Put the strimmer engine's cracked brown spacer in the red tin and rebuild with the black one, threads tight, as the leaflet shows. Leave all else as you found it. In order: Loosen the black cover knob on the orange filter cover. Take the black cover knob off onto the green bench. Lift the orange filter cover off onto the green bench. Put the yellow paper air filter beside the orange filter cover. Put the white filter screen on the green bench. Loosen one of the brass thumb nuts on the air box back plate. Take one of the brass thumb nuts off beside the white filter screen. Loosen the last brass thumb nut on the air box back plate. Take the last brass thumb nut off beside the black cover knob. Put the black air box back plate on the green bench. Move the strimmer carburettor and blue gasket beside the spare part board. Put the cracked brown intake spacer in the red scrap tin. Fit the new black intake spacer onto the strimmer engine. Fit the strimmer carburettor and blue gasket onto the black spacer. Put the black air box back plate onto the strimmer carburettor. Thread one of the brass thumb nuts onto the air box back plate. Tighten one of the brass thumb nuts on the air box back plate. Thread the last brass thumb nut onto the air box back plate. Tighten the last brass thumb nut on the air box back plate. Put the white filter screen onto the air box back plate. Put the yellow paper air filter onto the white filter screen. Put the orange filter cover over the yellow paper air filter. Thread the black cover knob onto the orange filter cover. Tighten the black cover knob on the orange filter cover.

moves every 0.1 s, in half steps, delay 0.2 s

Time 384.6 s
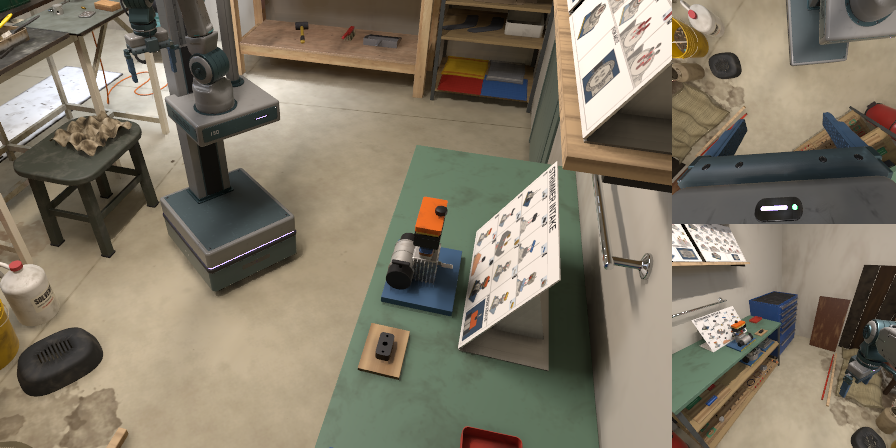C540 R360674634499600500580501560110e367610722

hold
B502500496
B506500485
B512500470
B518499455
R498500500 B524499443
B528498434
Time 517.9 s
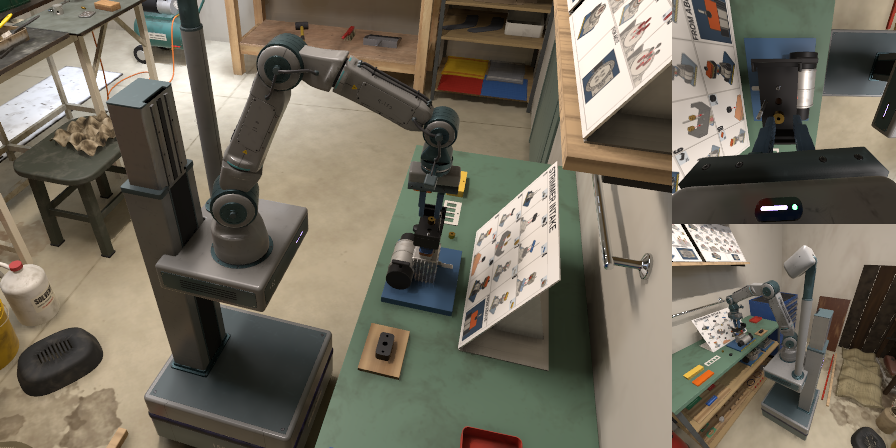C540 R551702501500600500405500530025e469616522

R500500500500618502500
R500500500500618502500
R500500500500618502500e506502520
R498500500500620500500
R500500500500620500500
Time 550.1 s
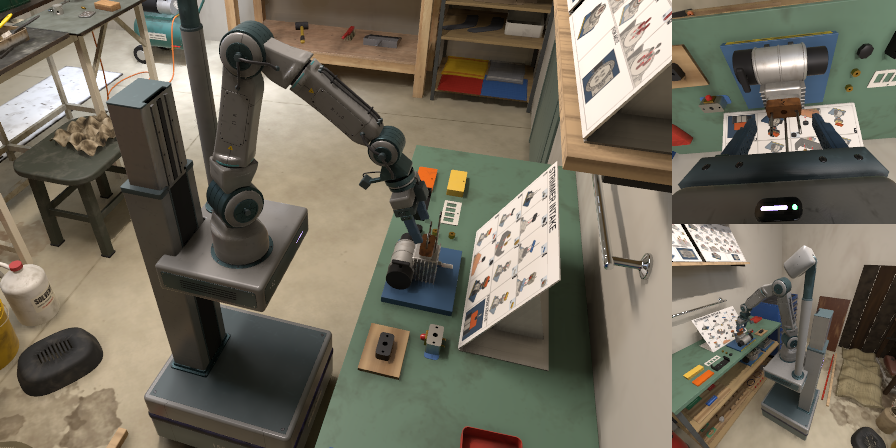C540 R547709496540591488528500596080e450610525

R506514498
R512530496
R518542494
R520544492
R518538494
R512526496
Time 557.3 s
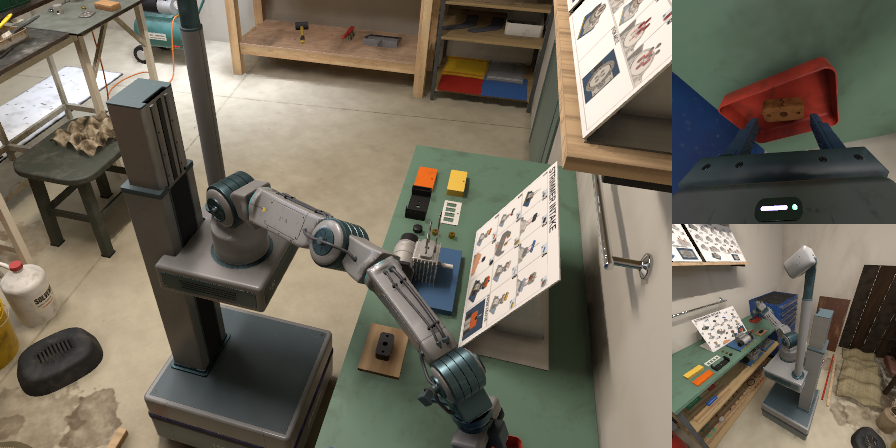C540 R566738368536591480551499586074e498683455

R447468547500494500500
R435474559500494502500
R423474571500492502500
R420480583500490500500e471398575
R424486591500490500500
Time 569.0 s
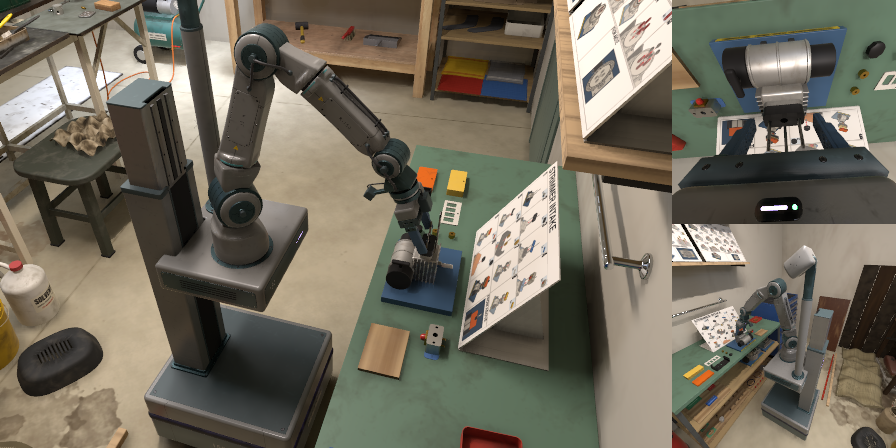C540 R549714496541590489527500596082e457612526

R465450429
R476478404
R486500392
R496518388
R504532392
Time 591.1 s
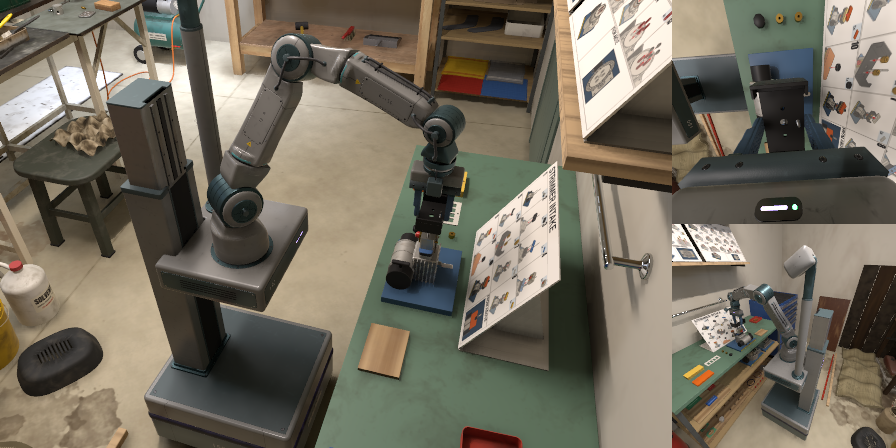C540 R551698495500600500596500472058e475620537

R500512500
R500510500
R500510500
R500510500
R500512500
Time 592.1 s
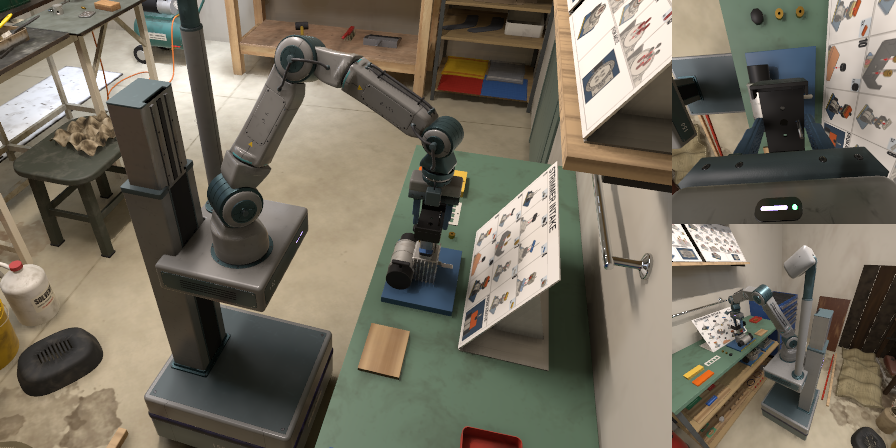C540 R551704495500600500596500473058e477621538

R500510500
R500510500
R500512500
R500512500
R498510500
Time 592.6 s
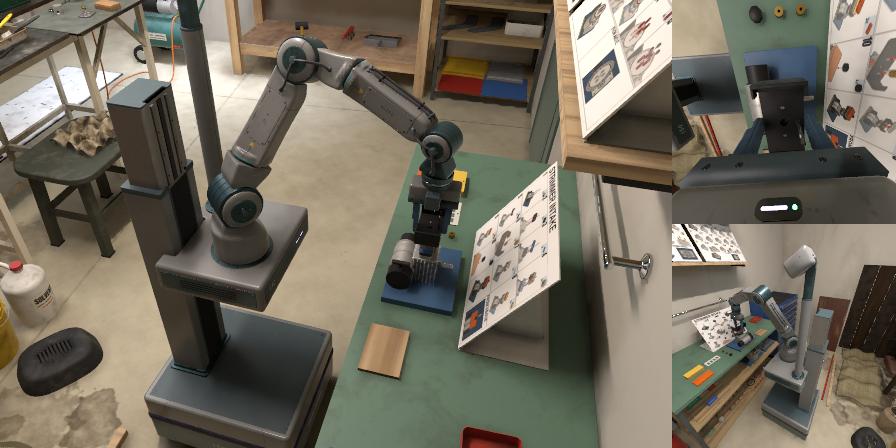C540 R551707495500600500596500472058e478622538

R498508500
hold
R500506500
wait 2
R500500500
hold
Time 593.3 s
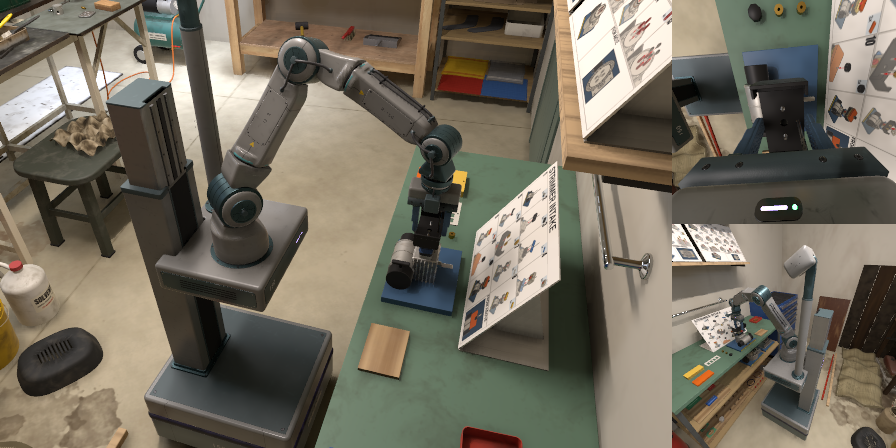C540 R551709495500600500596500472058e479622538

hold
hold
R500500500500500500520
hold
hold
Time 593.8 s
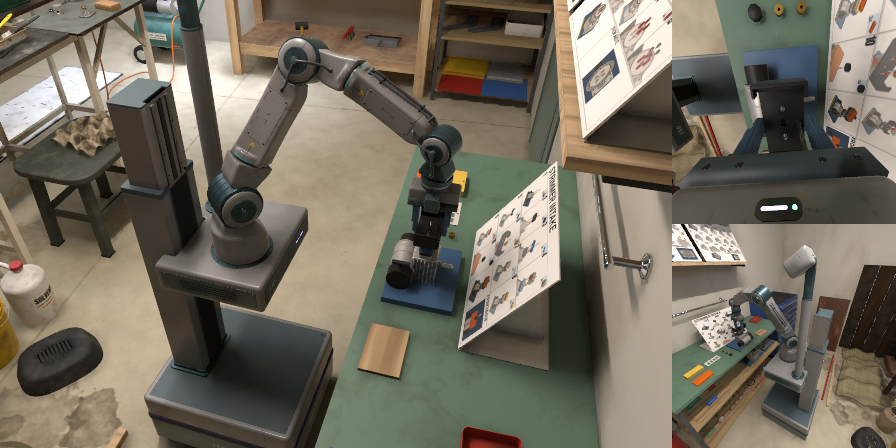C540 R551708495500600500596500472058e479622538

hold
R500496500
R500480500
R500460498
R500436498
R500420502500498500500
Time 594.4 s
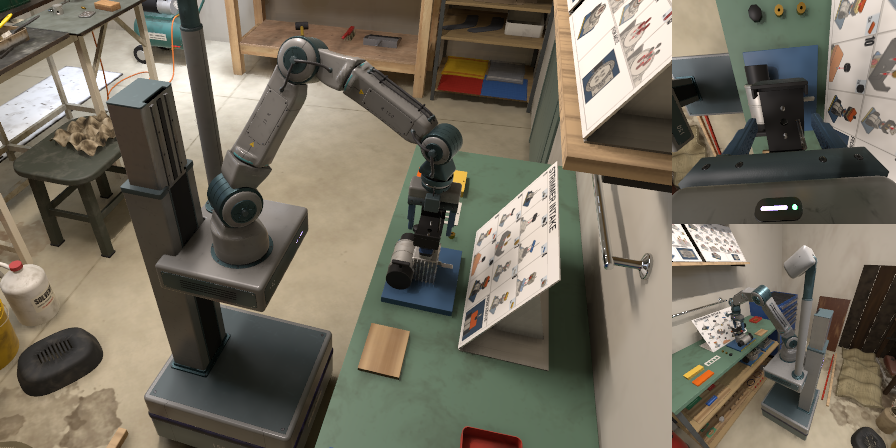C540 R551707495500600500596500472078e478622538

R502414510500490500500
R508424526500478500500
R521454560500452500500
R528482591500426500500
R534500609500412500500
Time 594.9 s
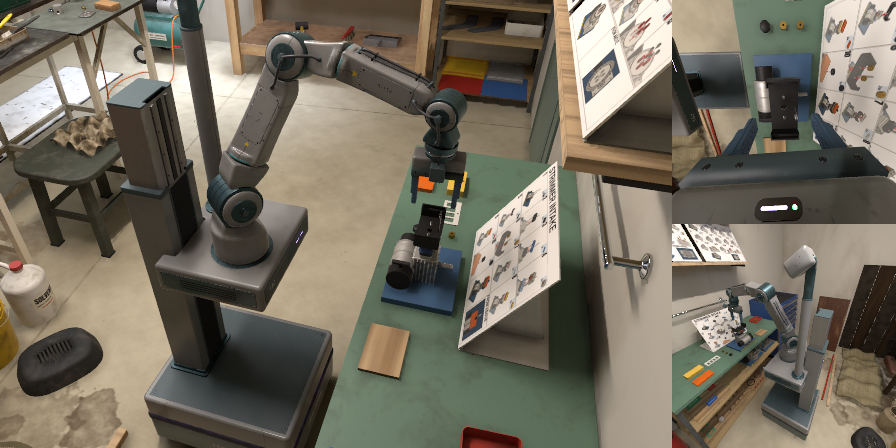C540 R552687498501600500598499480078e472618536

R536512611500406500500
R534532607500402500500e521516528
R532554597500400500500
R525580578500400500500
R517598554500402500500
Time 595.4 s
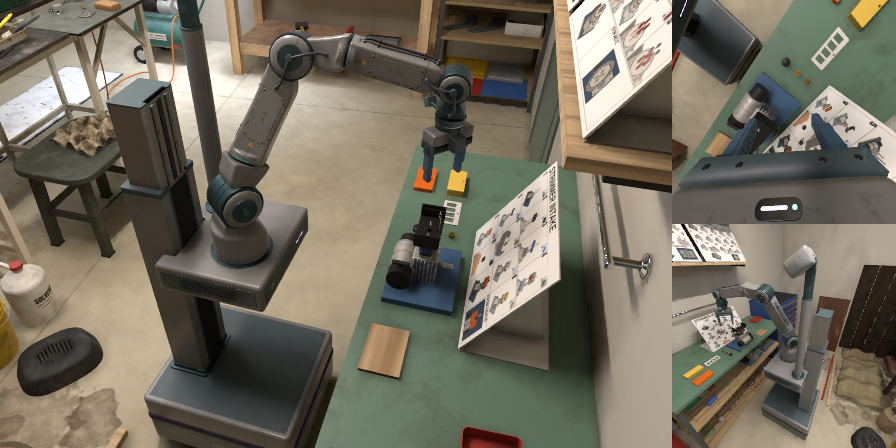C540 R561690527500600500578500563078e475621542

R511610532502404498500
R506614516502406498500
R502610506500412500500
R500598502500420500500
R498580500500436498500
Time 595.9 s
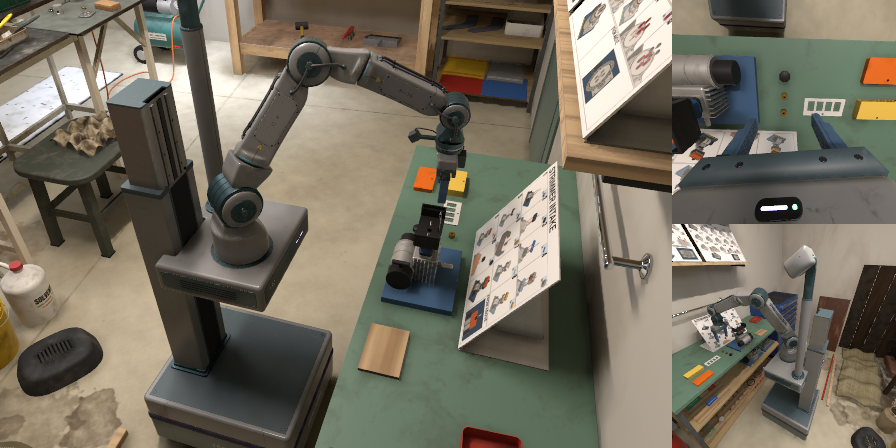C540 R565714538500600500508500600078e482625543

R498560498500450498500
R500540500500466500500
R500524500500480500500e510508504
R500510500
hold
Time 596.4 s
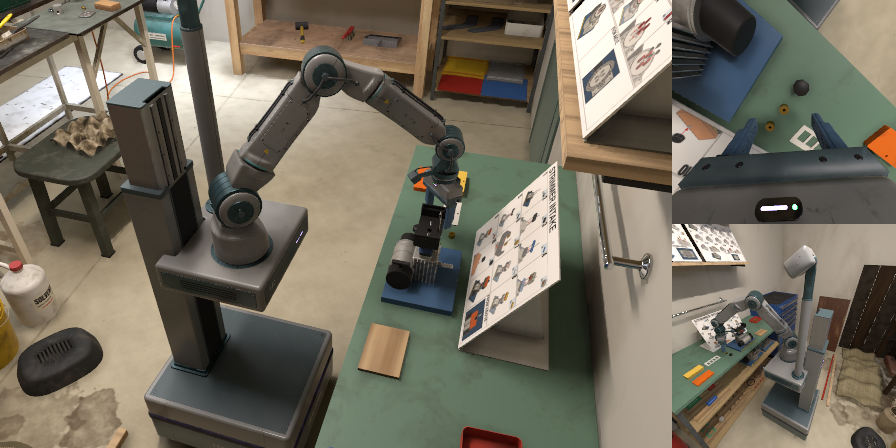C540 R565734538500600500455500589078e489629541

hold
hold
R500500500
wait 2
R500502500500500500460
R500514500500500500460
R500528500500500500474
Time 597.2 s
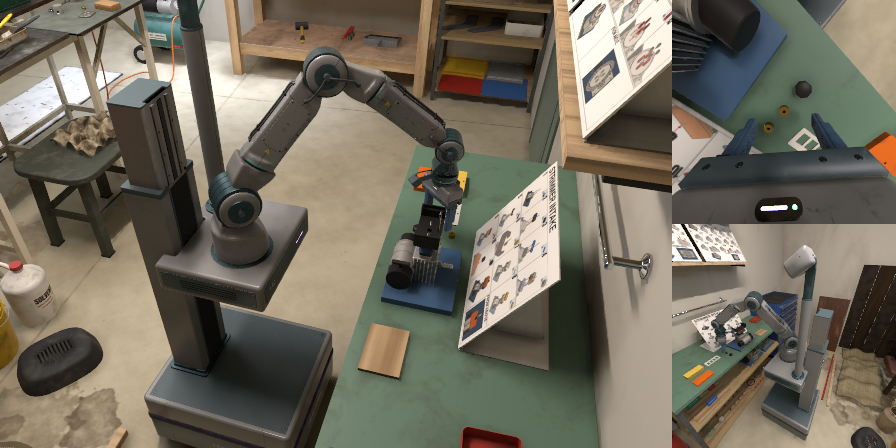C540 R565735538500600500452500588078e490630542

R500540498
R498546498
R498538498
R500524500
R500512500
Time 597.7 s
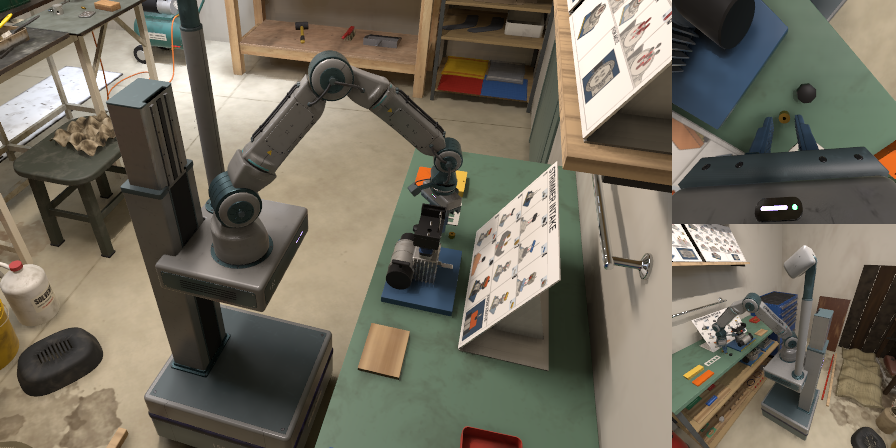C540 R565744538500600500452500588030e494633542

R500504500
hold
hold
hold
R500500500500500500482
hold
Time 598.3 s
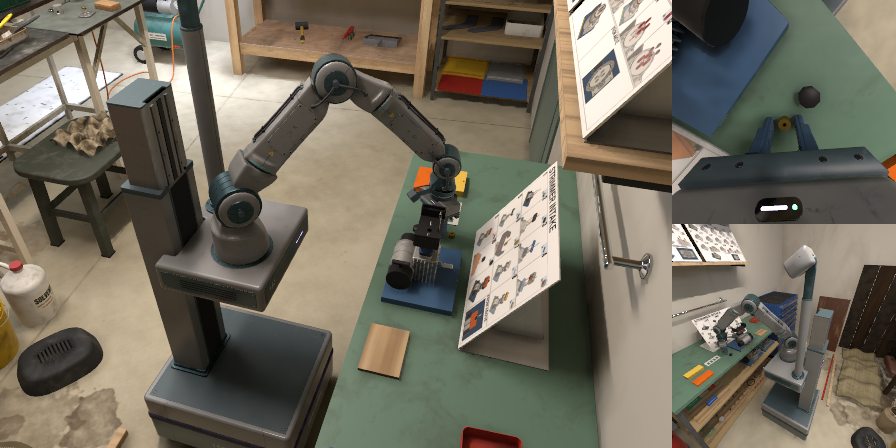C540 R565747538500600500452500588030e495634542

hold
hold
R500496500
R500478500502496500495
R500456500502488500500
R500428498500464500500
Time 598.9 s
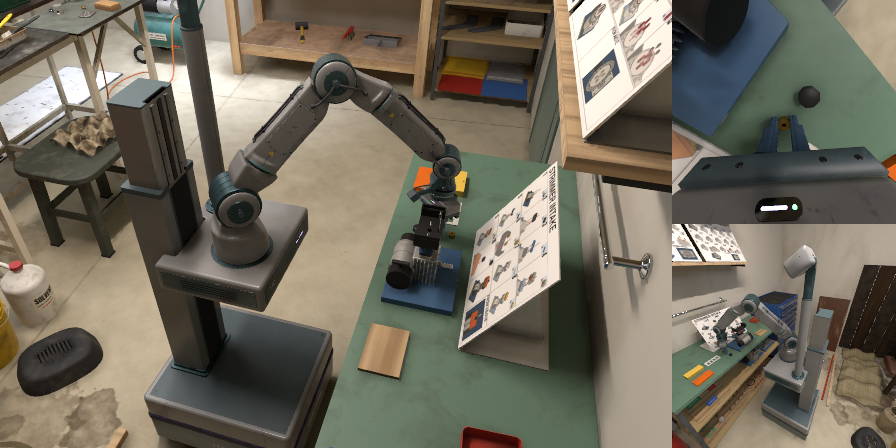C540 R565746538500600500452500588016e495634542

R500408500498438500500
R498390500500418500500
R498380498500408500500
R498376494500404500500e458470473
R496378488500402500500
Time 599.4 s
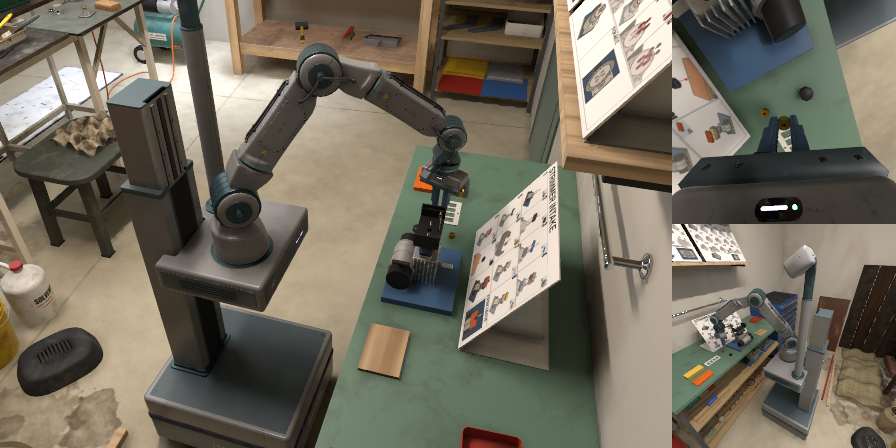C540 R565723538500600500415500553016e487626536

R489384472500400500500
R481392450500398500500
R469412427500396500500
R458436409500396500500
R450462397500398500500
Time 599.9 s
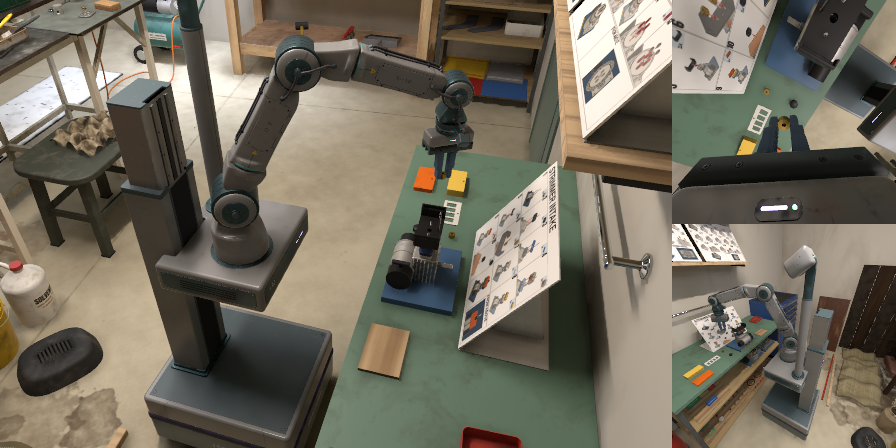C540 R562692530500600500406500465016e476619528

R448484399500404500500
R465498431500434500500
R483502466500466500500
R494506486498482500500
R496506488500484500500
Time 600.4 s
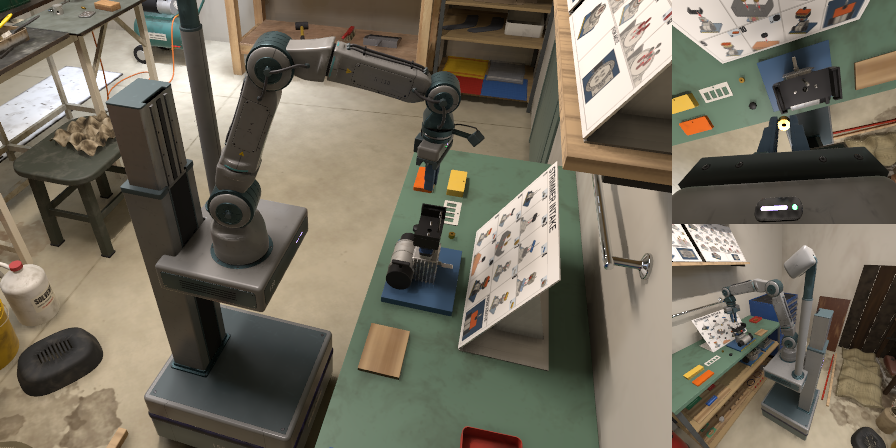C540 R551686508500600501456501410016e464614519

R494504488500486500500
R494504488500486500500
R494506488500486500500
R496508486500484500500e496500474
R496506486500484500500e493500454
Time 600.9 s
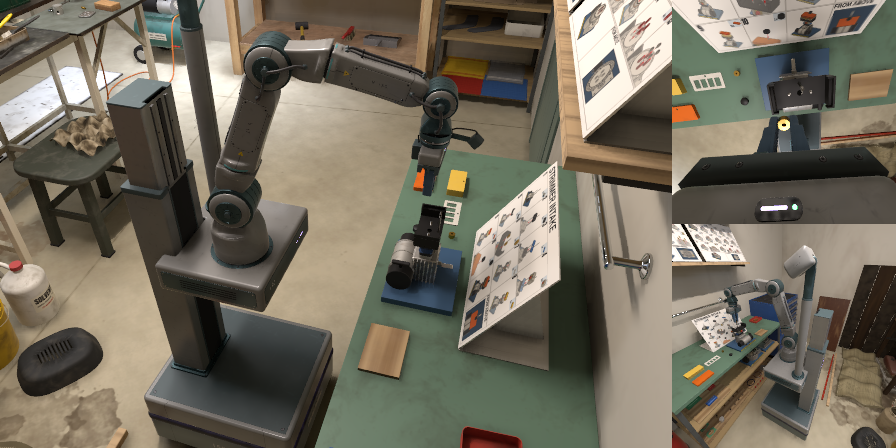C540 R549687505500600500470500405016e463614518

R494506484500486500500e493502446
R494510488500484500500e493506446
R502534492500480500500e505512438
R510558494500478500500e517520434
R512560498500484500500e521520446
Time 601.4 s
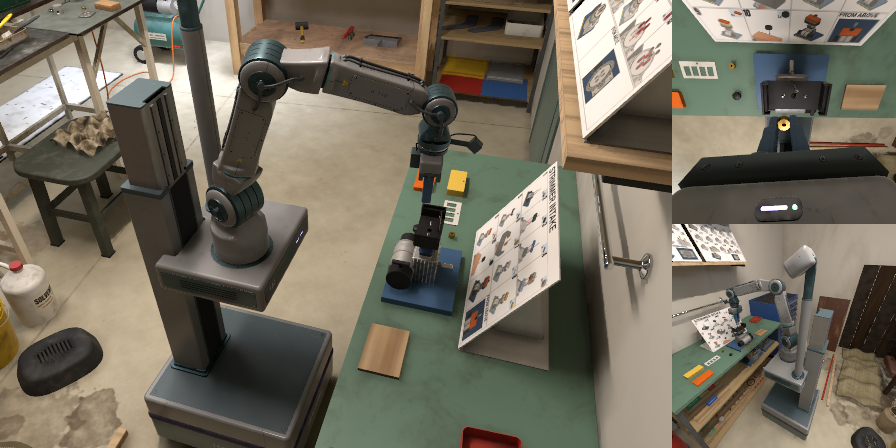C540 R548691501500600500486500401016e462615504

R508542500e515514468
R502520502
hold
hold
hold
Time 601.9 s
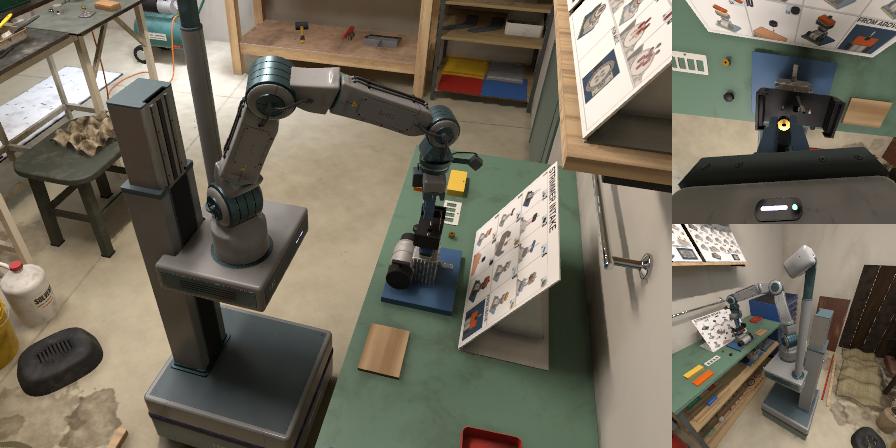C540 R550701501500600500493500400016e465618496

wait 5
R502502500
R504504500
R508508500
R508508500
R508510500
R506510500
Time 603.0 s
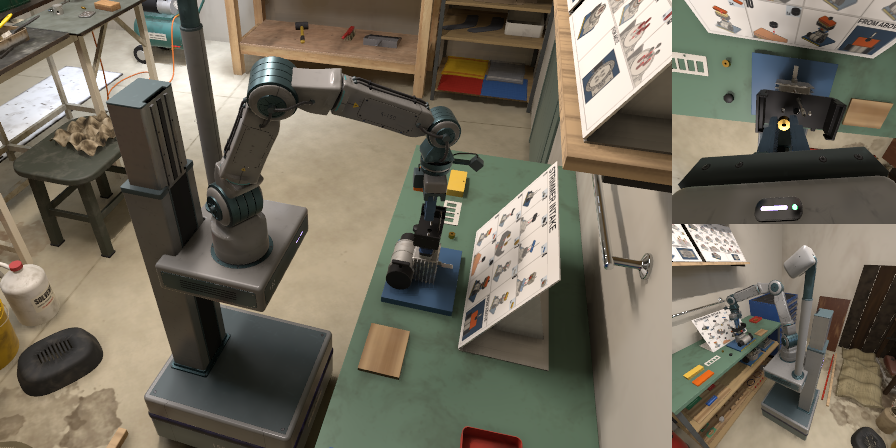C540 R551702501500600500493500400016e466619495

R506508500
R504506500
R502508500
R500510500
R500510500
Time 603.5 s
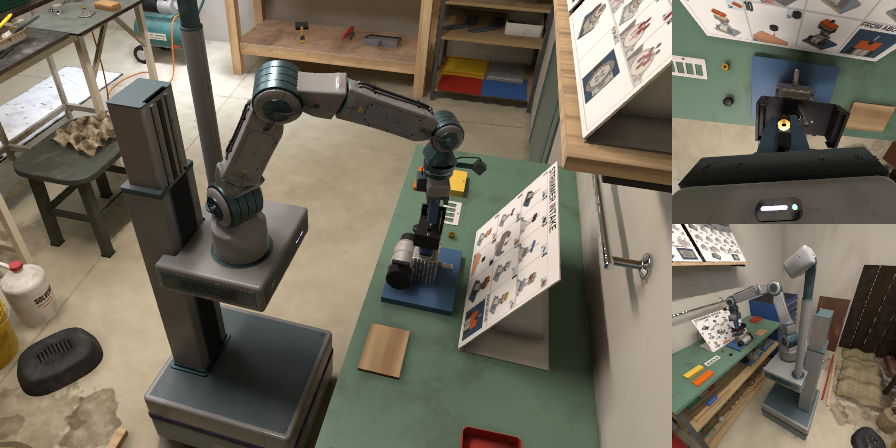C540 R553704501500600500493500400016e469620494

R498510500
R498508498
R498508500
hold
R500500500500500500500
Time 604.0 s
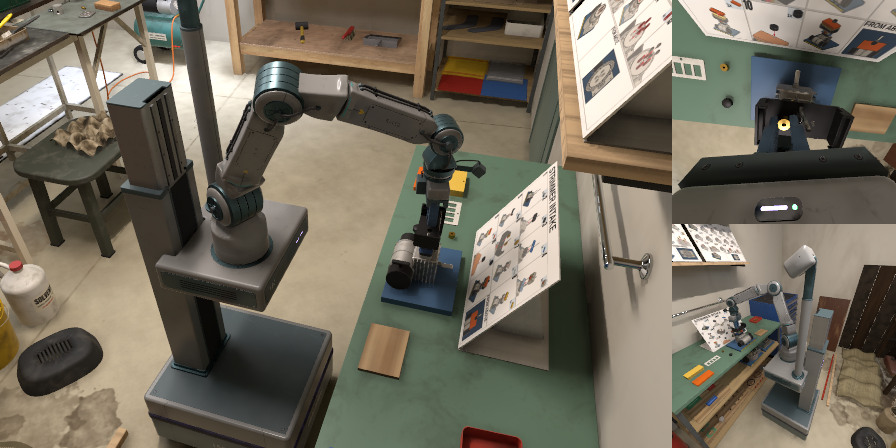C540 R553706501500600500493500400016e469620494

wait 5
R498500500500534500500
R498500500500568500500
R498500500500594500500
R498500498500608500500
R500500498500616502500
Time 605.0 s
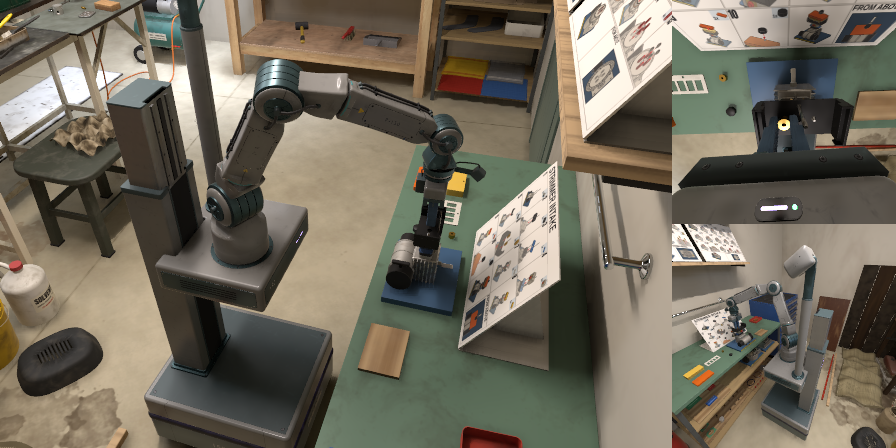C540 R553706501501600500462500408016e469619497

R500500498500616502500
R500500498500616500500
R500500498500616500500
R500500498500616500500
R500500498500616500500
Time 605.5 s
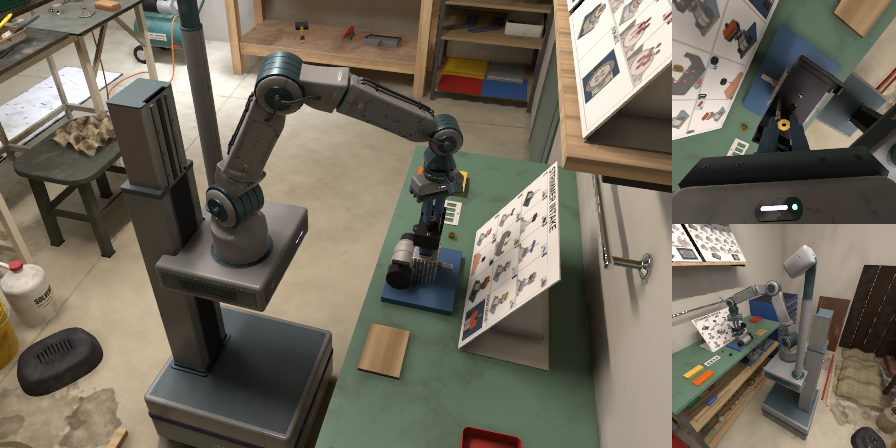C540 R553706501500600500403500477016e469618502

R498500498500616500500
R498500498500616502500
R498500496500616502500
R498500496500616502500
R498500496500616500500
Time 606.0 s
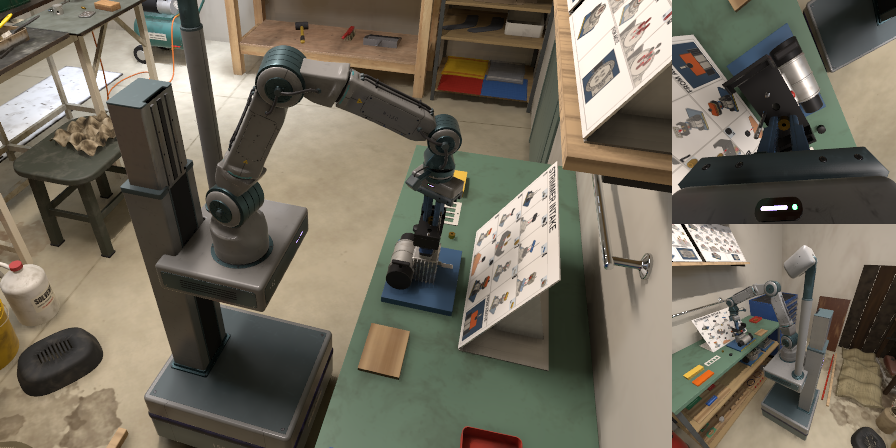C540 R553706501500600500441500580016e470617508

R498500496500616500500
R498500498500616502500
R498500498500616502500
R496500498500616502500
R496500498500616500500
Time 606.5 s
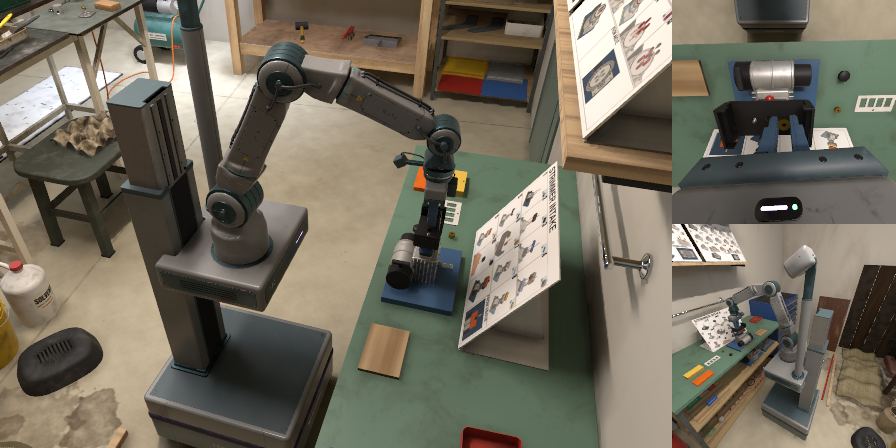C540 R553706501501600500532500595016e470617511

R496500498500616500500
R496500498500616502500
R496500498500616502500
R496500498500616502500
R496500498500614502500
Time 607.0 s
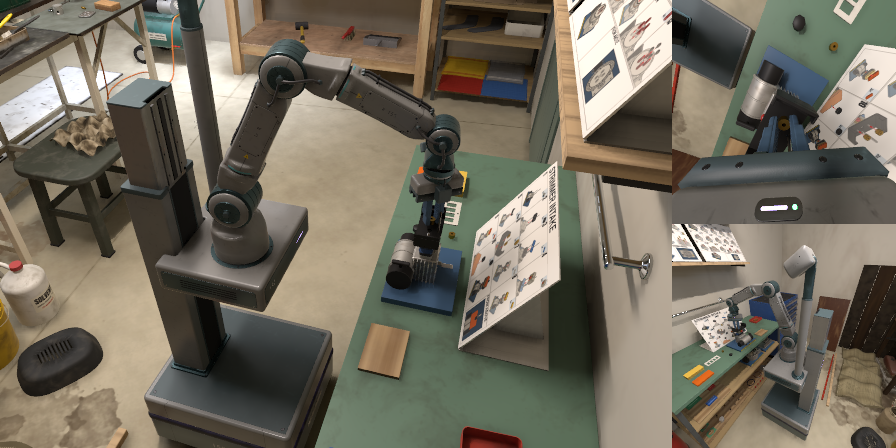C540 R553706501501600500598499518016e471617515

R496500498500614500500
R498500498500616500500
R498500498502616502500
R498500498502616502500
R498500500500610502500
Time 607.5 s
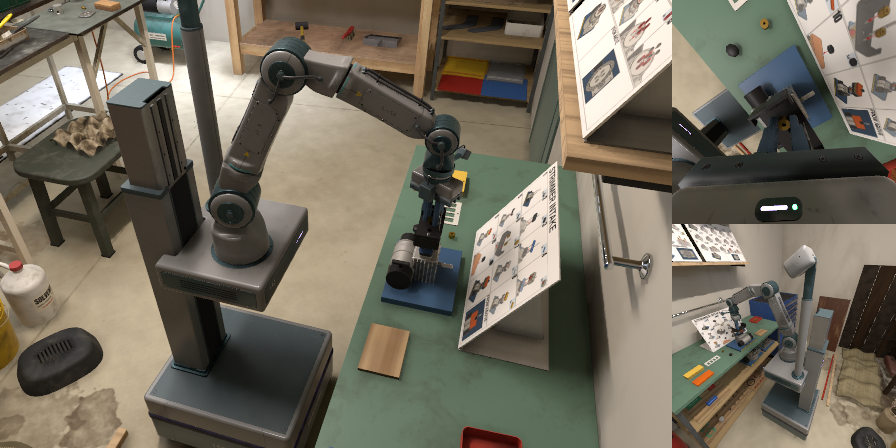C540 R553706501501600500564499423016e471617519

R498500498500582502500
R498502498500550502500e506502516
R498502498500536502500e513506540
R498504498500532502500e519512564
R498502498500530502500e523518574
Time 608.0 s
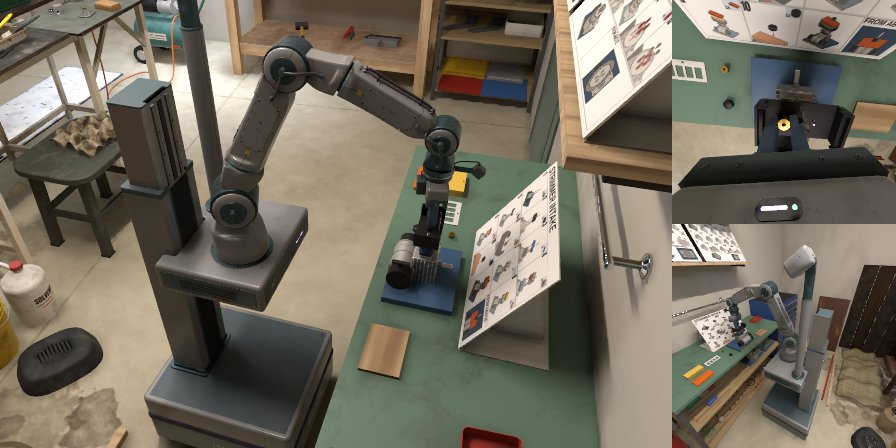C540 R553706501500600500487501401016e472617522

R498502498500518500500
R498502498498506500500e508508522
hold
hold
R498502498500500500510
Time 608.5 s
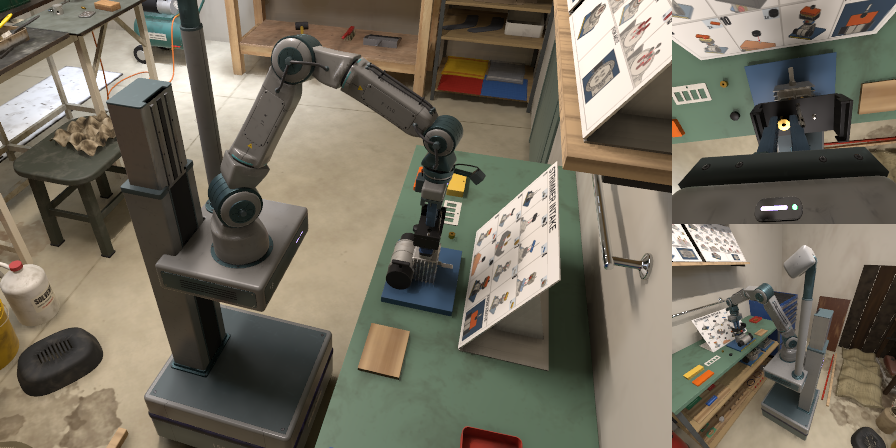C540 R553706501501600501467501406016e476620535

R498502498500500500509
hold
hold
R500498502500496500500
R494484502500468500500
